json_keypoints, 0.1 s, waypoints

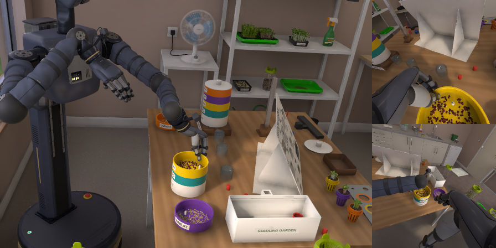R 440 -111 357, 0 34 -94, 100 0 0, 96, tips 15 -12 123, 21 106 124, 4 106 125, -13 107 122, -28 104 102. L 705 63 111, 33 -16 -93, -21 -97 9, 0, tips 15 -41 125, 22 -55 126, 3 -54 125, -13 -49 122, -28 -51 109. Base. Camera 1332 -1065 885, -47 76 -44, 82 56 8
{"right": {"points": [439.8, -152.5, 470.0, 382.1, -111.3, 357.1, 498.1, -111.5, 357.4], "thumb": [15.0, -12.0, 123.1], "index": [21.1, 105.7, 124.2], "middle": [4.0, 106.2, 125.3], "ring": [-12.5, 106.7, 121.6], "little": [-28.1, 104.4, 102.2]}, "left": {"points": [664.8, 82.3, 222.5, 702.8, 53.4, 111.9, 707.1, 72.9, 110.1], "thumb": [15.4, -40.8, 124.7], "index": [21.7, -55.4, 126.1], "middle": [3.4, -54.4, 124.8], "ring": [-13.2, -49.4, 121.7], "little": [-27.7, -51.3, 109.3]}, "base": [0.0, 0.0, 0.000]}

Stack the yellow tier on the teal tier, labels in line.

{"right": {"points": [439.4, -152.9, 469.8, 382.1, -111.1, 357.0, 498.1, -111.2, 357.6], "index": [21.1, 105.6, 124.3]}, "left": {"points": [664.8, 82.3, 222.5, 701.5, 47.6, 112.5, 708.2, 78.4, 109.6], "thumb": [15.4, -32.1, 124.1], "index": [22.4, -63.7, 125.6], "middle": [3.5, -63.2, 124.8], "ring": [-13.2, -60.8, 121.7], "little": [-27.7, -62.2, 109.2]}}
